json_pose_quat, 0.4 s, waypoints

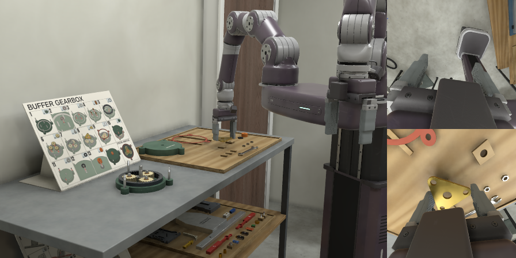R 43 -587 57, 0 1 -100, -100 -10 0, 77. L 247 339 274, 0 0 -100, 0 -100 0, 94. Base. Camera 973 1089 483, -42 -89 -20, -91 42 1
{"right": {"position": [0.043, -0.587, 0.057], "rotation": [0.003, -0.741, 0.671, 0.004], "gripper": 0.077}, "left": {"position": [0.247, 0.339, 0.274], "rotation": [0.001, -1.000, 0.000, 0.000], "gripper": 0.094}, "base": [0.000, 0.000, 0.000]}

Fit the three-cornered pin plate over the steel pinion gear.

{"right": {"position": [0.163, -0.509, 0.068], "rotation": [0.003, -0.792, 0.611, 0.003], "gripper": 0.067}, "left": {"position": [0.247, 0.340, 0.274]}}
